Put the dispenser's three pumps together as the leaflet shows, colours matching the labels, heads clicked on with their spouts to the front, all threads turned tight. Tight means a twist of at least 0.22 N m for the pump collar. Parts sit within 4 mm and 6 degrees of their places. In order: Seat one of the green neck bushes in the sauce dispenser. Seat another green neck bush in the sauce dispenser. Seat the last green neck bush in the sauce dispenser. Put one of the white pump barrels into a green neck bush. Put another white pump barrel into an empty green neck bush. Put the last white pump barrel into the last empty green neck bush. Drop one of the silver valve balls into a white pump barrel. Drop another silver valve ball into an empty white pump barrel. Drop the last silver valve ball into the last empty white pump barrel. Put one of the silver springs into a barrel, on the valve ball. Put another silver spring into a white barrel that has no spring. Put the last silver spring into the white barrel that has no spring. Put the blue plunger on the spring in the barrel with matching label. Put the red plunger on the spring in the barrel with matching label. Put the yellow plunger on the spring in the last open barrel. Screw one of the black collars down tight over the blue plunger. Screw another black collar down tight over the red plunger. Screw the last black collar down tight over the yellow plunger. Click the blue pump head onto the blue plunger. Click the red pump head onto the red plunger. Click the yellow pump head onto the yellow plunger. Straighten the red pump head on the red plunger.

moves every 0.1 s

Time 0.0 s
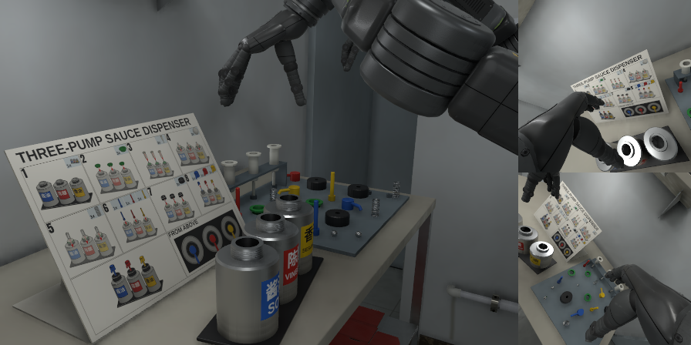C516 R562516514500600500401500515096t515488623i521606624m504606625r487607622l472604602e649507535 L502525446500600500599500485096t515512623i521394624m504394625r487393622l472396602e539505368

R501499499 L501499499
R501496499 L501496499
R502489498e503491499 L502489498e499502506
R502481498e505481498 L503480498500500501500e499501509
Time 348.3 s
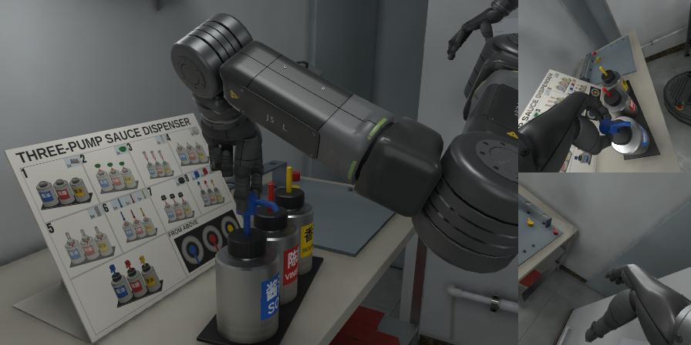C516 R656514611500600500418500557096t515488623i521606624m504606625r487607622l472604602e710478531 L495555408503600498491499400022t511474624i524437625m507436626r489457556l478458551e548535350

L500499500500490500500
L500499500500492500500
hold
hold
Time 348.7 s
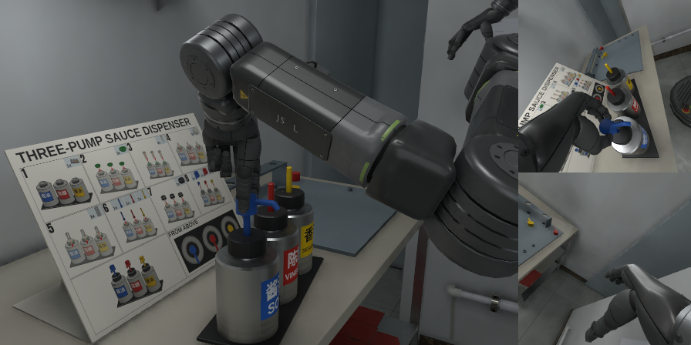C516 R656514611500600500418500557096t515488623i521606624m504606625r487607622l472604602e710478531 L495555408503600499500499400022t511474624i524437625m507436626r489457556l478458551e551536349

Lt502482495i498509497
hold
Lt501486497i499507498m500507497
Lt501495499i500502499m500502499
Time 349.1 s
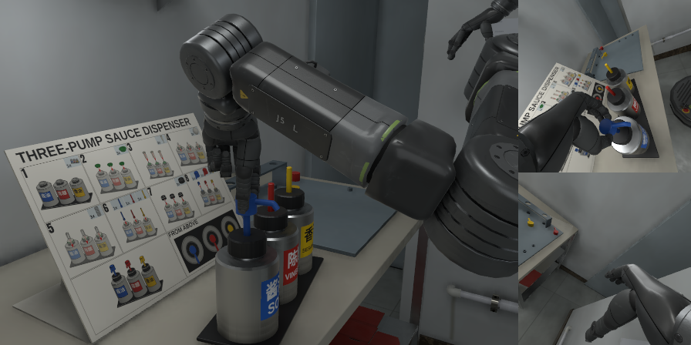C516 R656514611500600500418500557096t515488623i521606624m504606625r487607622l472604602e710478531 L495555408503600499499499400022t511474624i524438625m507436626r489457556l478458551e551536349

Lt501500500i500499500m500499500
Lt501501500i499498500m500499500
Lt500502500i499498500m500498500
Lt500502500i500498500m500498500
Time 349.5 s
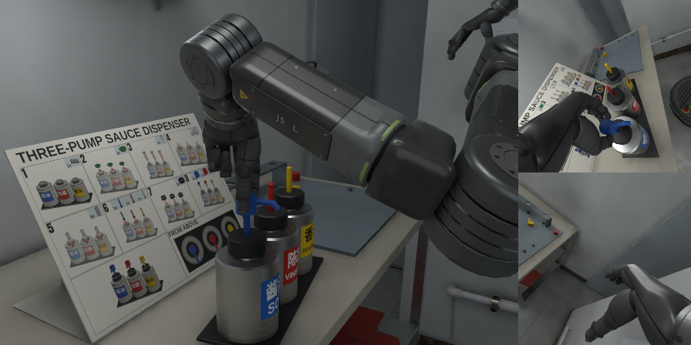C516 R656514611500600500418500557096t515488623i521606624m504606625r487607622l472604602e710478531 L495555408503600499499499400027t511476624i524435625m506434626r489457556l478458551e551536349

Lt501505500i500493500m500493500r500501501l500501501
Lt502510500i500488500m500489500r500500503
Lt503507500r500502506l501502505
Lm500495499r500501504l501501504
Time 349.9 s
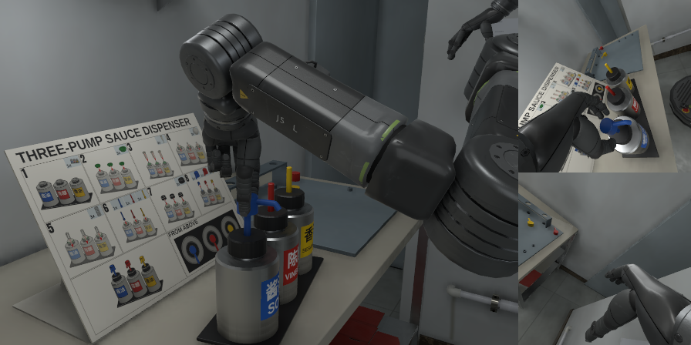C516 R656514611500600500418500557096t515488623i521606624m504606625r487607622l472604602e710478531 L495555408503600499499499400046t514484624i524423625m507423626r490458560l478460554e551536349

Lr500502506l501502504
Lt501500500r500501505l501500504
Lr501501503l501500504
Lr500500502
